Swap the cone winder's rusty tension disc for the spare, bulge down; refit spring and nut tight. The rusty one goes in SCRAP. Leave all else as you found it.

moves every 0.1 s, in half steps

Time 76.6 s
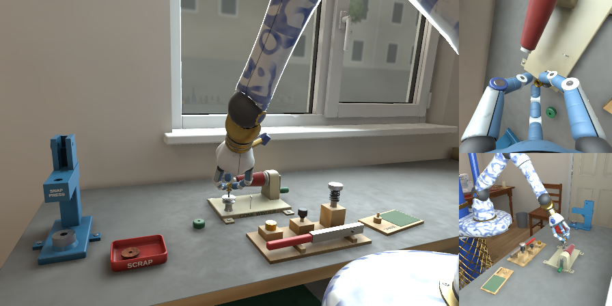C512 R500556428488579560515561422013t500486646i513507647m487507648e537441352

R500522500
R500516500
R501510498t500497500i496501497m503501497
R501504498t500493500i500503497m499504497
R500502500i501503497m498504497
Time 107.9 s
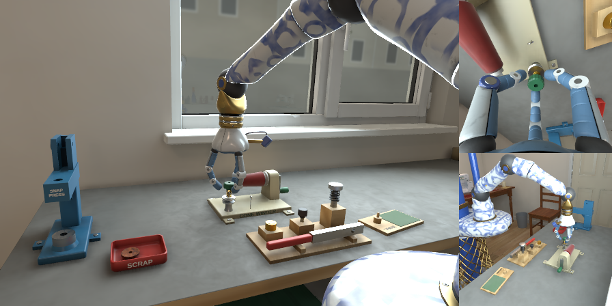C512 R500557428500600500462500407035t500474647i522513647m478513646e549459373

R500500500500386500500t500505500i495497500m504498500
R500500500500384500500
R500500500500410500500t500505500m504498500
R500500500500458500500t500505500i496498500m504497500
Rm504497500
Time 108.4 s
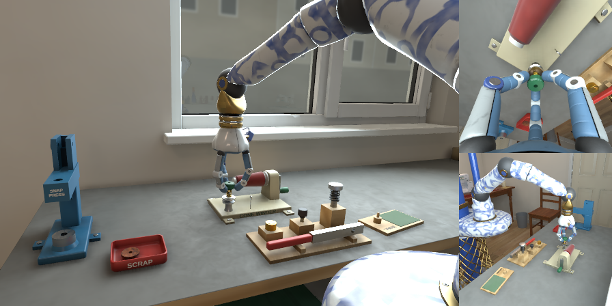C512 R500557428500600500545500411026t500480647i518510647m481511647e553462376

Rt500504498i494497497m505497497
R500500500t500511494i485491491m515492492
R500500500500526500500t500515492i480488488m519490489
R500498500500568500500i482489489
R500498500500598500500t500516491i479488486m521488487
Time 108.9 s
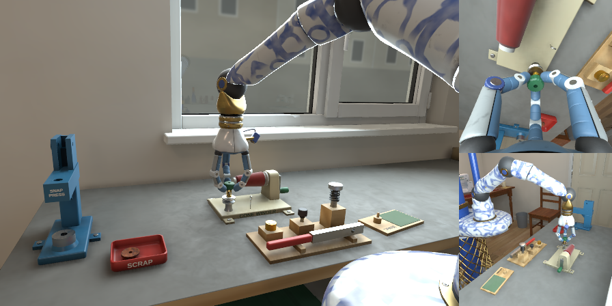C512 R500557428500600499512499401021t500482646i516509646m483510646e552461375

R500498500502608501500t500517491i478487486m521488487
R500496500502608501500
R500496500500608500500t500518491i476486485m522487486
R500496500500608500500i476486484m523487485
R500496500500606500500
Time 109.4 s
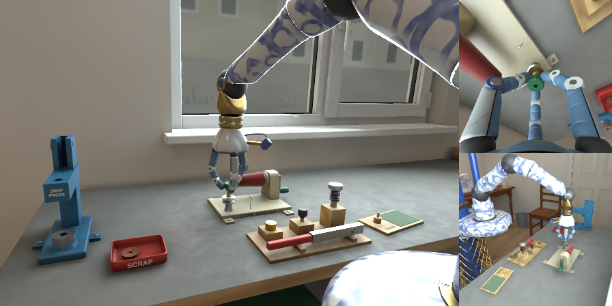C512 R500557428500600500421500439021t500482646i516509646m484510645e546458372

R500496500500606500500i476487484
R500496500500608500500
R500496500500608500500i476487485m522487487
R500496500500608500500
R500496500502608501500
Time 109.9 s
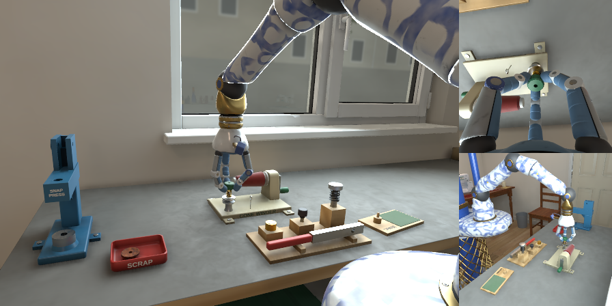C512 R500557428500600500407500537021t500482646i516509646m484509646e539456368

R500496500502608501500
R500496500500608500500t500517491i477488486m520488487
R500496500500606500500
R500496500502606501500t500516492i478489487m519489488
R500496500502608501500
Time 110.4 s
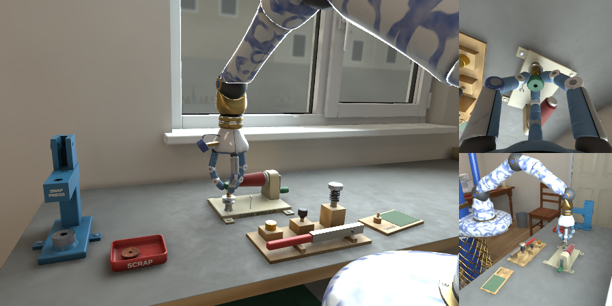C512 R500557428500600500484500599021t500482646i516508646m484509646e532456364

R500496500500608500500
R500496500500608500500
R500496500502608501500
R499496502502608501500
R499496502500608500500
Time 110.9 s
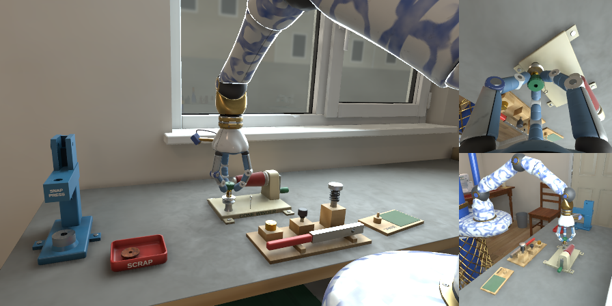C512 R500557427500600500577500564021t500482646i517507646m485510646e526457360

R499496502500608500500
R501496503502608501500i477491487m517487489
R501496503502608501500
R502496501500600500500t500513494i479498491m512484491
R503494499501584498500t500510496i481504493m507481493
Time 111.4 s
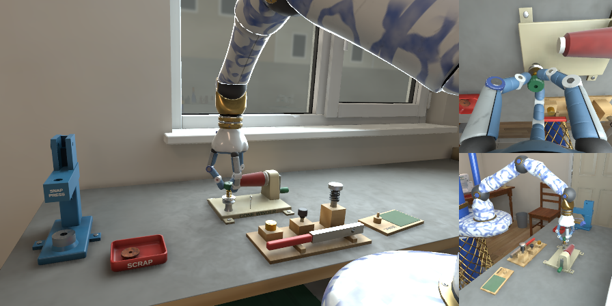C512 R499557428500600500596500472020t500483645i517501645m489516645e520460358

R503494499501566498500t501511495i480505492m506478492
R501496498500552500500t501512494i478506491m506476491
R501496498502534501500t501512494i477507491
R501494498500516500500t501511494i478508491m505476491
Rt501511494i479508492
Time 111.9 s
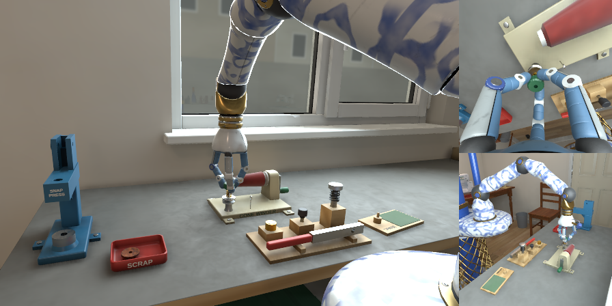C512 R500557428500600500582500442020t500483646i517502645m488516645e517461356

hold
hold
Rt501506497i489503496m504488496
Rt500501500i499500500m501500500
Rt500499500i501501500m499500500
Rt500499500i501502500m498500500
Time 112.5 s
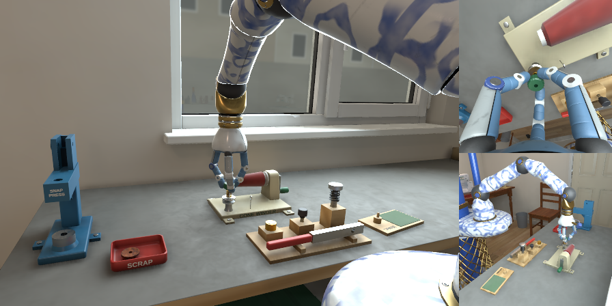C512 R500557428500600500582500442024t500481646i519501646m488517646e517461356

Rt500498500i501502500m497500500
Rt500498500i501502500m497501500
Rt500493500i505508500m493500500
Rt500494500i506509500m493498500
Ri503510501m493497501
hold
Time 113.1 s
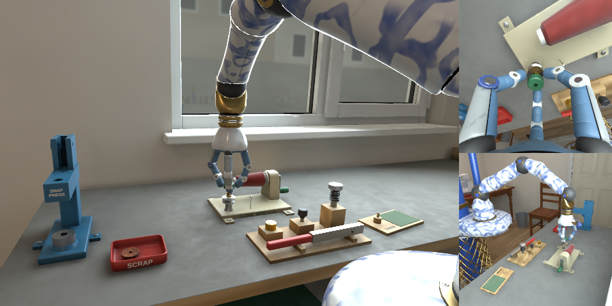C512 R500557428500600500581500442036t500474646i525510646m479515646e517461356

Ri499503501
Ri499501500m499499500
R500492500
R500482500
R502464496506490502500t500494500i505503500m494503500
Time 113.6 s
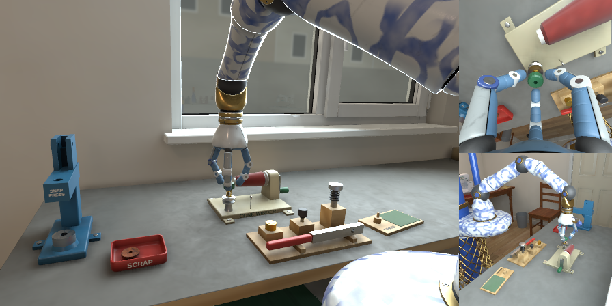C512 R500555428500600500581500442037t500473646i524513647m477514646e518460356

R506442492515470506500t500488500i510506500m489506500
R514434478527446507500t500485500i513508500m486508500
R523440462540424508500
R529454447547414503500m494503500
R536468437552414496500
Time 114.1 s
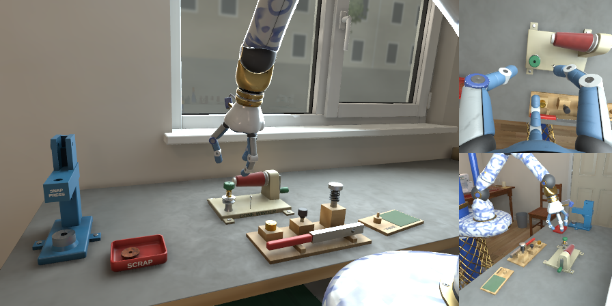C512 R505539419484594529599515505069t500458646i537521647m463521646e531436339

R532480440549424493500
R527488453539444491500
R523494462533456490500
R519496467527464492500
R517494475518478494500
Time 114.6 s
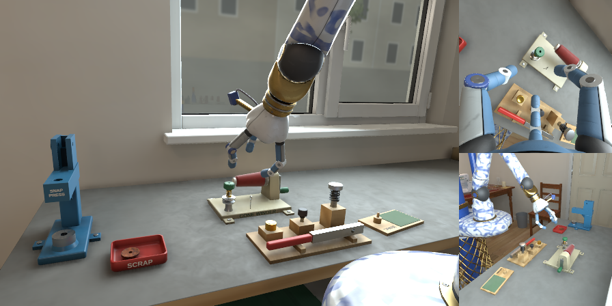C512 R511536408472582550585497552069t500458646i537522647m463521647e554423330

R510496482508488497500
hold
R501500498500500500500
R500500500500500500500
hold
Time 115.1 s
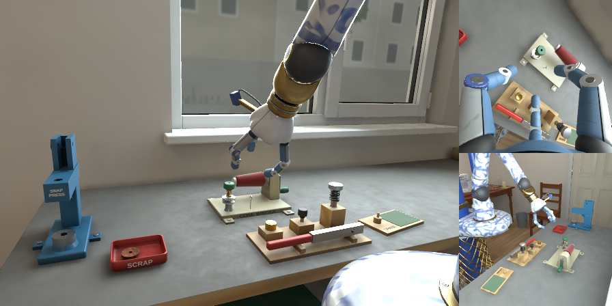C512 R512535406471581551583495555069t500458646i537522647m463521647e557422329

hold
hold
hold
hold
hold
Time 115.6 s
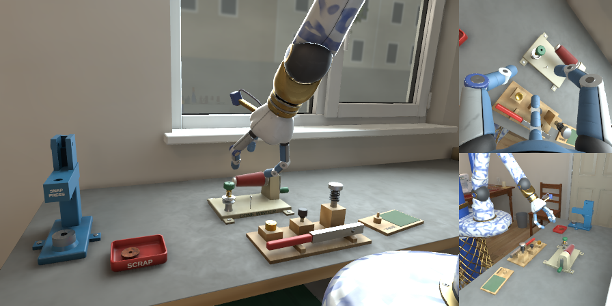C512 R512535406471581551583495555069t500458646i537522647m463521647e557422330

hold
hold
hold
hold
hold
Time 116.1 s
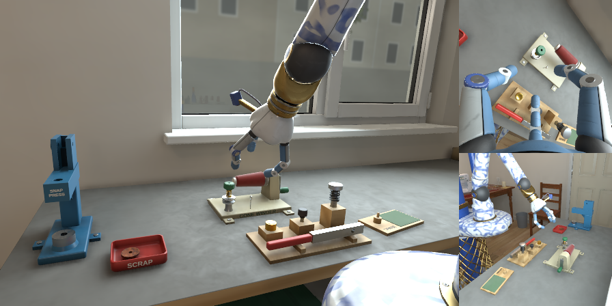C512 R512535406471581551583495555069t500458646i537522647m463521647e557422330

done
